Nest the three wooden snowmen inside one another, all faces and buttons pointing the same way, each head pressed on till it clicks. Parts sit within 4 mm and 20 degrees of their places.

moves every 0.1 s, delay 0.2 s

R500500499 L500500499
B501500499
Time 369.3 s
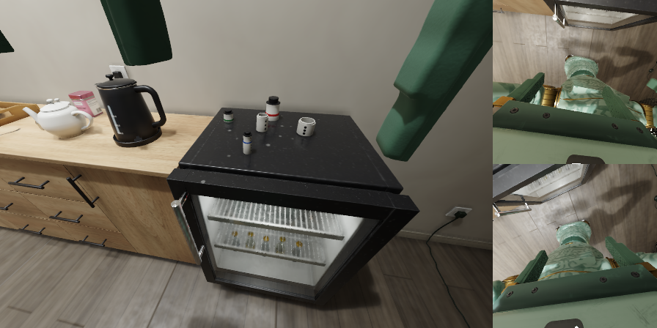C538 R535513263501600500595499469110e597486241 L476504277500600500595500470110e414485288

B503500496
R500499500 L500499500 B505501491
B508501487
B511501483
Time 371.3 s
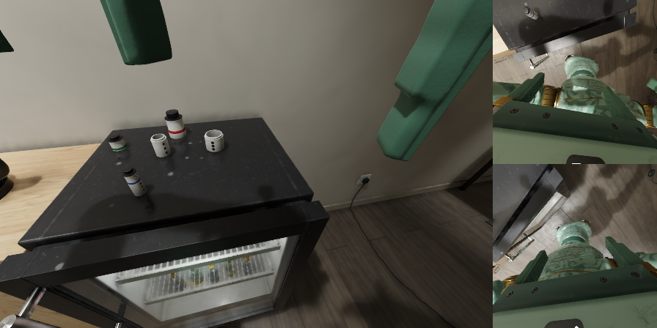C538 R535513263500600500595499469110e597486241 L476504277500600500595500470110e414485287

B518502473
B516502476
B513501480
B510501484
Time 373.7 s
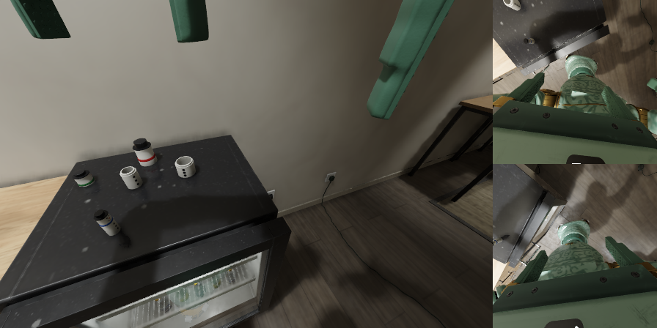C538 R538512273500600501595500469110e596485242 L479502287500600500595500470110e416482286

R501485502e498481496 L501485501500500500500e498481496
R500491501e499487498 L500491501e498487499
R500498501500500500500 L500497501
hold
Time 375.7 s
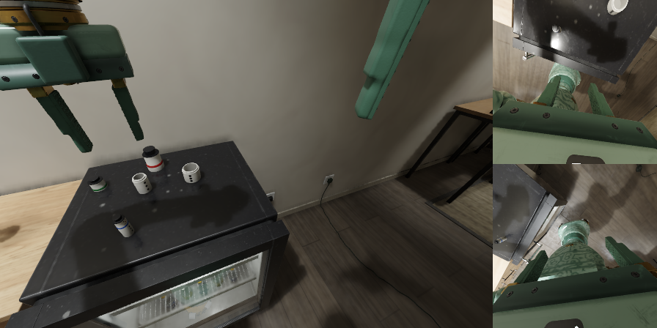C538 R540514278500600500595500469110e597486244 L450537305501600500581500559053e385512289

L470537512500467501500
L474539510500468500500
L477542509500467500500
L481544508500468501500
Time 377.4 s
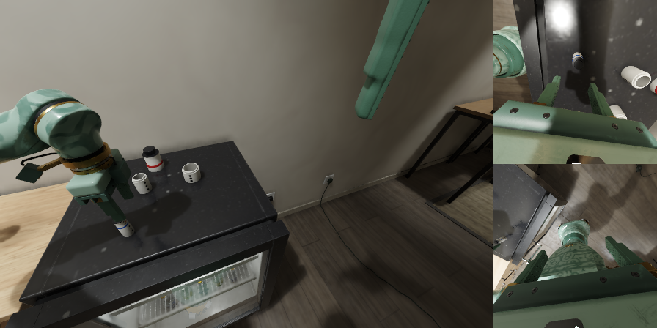C538 R540514278500600500595500469110e597486244 L429585313500600500478500598053e370542274

L485510497500511500500
L483514496500511500500
L488514497500507500500e496511485
L495511498e499507494
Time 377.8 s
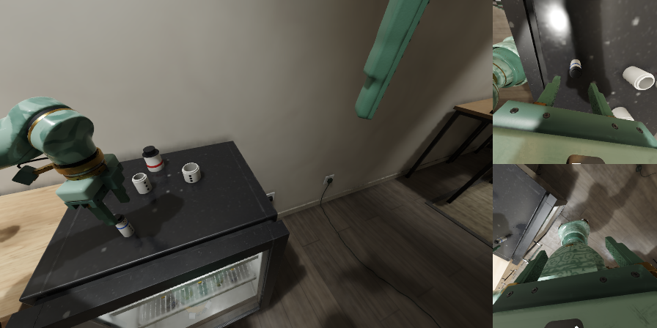C538 R540514278500600500595500469110e597486244 L423589312500600500493500600053e367546267

L499505500e500505498
Le500502500
hold
L500500499500500500460
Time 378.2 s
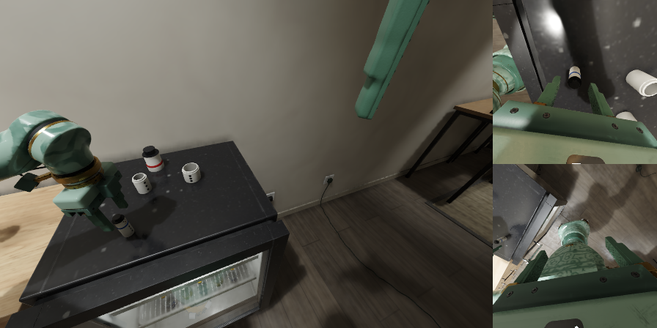C538 R540514278500600500595500469110e597486244 L422592312500600500496500600053e367548265

L500500500500500500460
L500500500500500500462
hold
hold
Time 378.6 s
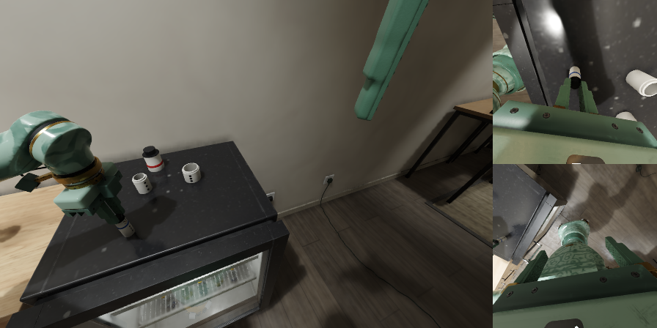C538 R540514278500600500595500469110e597486244 L422592312500600500496500600016e367548266

hold
L500493500
L500484501
L499474508500502500500
L497467518500505500500
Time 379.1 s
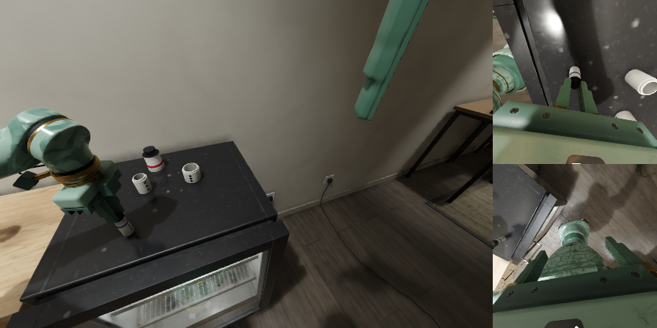C538 R540514278500600500595500469110e597486244 L422589312500600500496500600016e367547266

L495472532500510500500
L493481544500514500500
L492487550501516501500
L492491551501517501500
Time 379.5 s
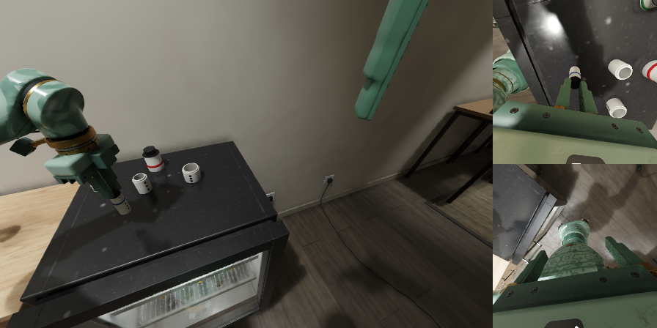C538 R540514278500600500595500469110e597486244 L420578326501600499509501600016e370540275

L492493546501518500500
L493494539502517500500
L495496527502513500500
L497498516501509500500
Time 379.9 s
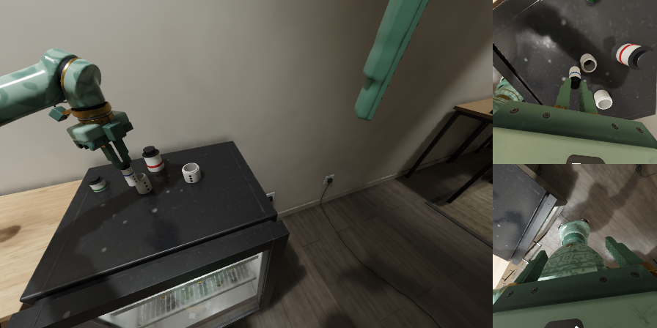C538 R540514278500600500595500469110e597486244 L417574346501600499535500594016e377533286

L498499507
hold
hold
hold
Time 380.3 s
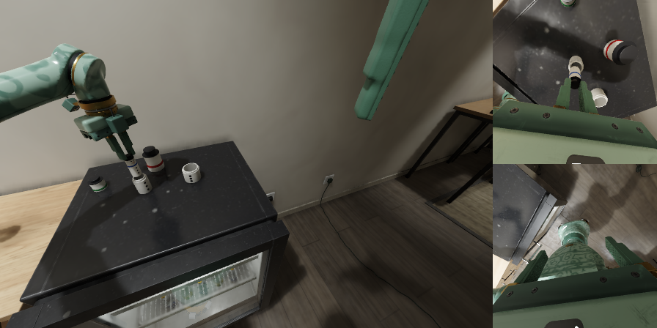C538 R540514278500600500595500469110e597486244 L416574350501600500542500591016e379532289

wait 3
L499503501500503500500
L498507503500504500500
L498511502500503500500
L499514501
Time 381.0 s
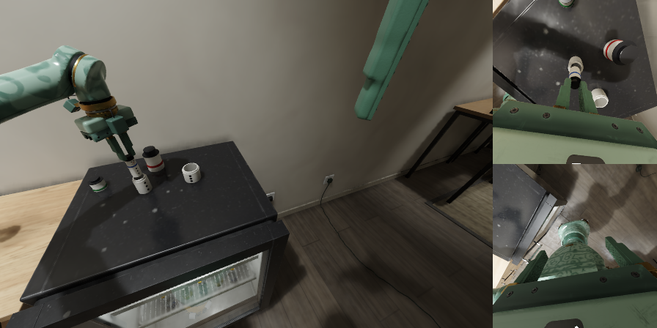C538 R540514278500600500595500469110e597486244 L415575351501600500545500589016e379532289

L500519500
L500524499
L500524499
L500519500
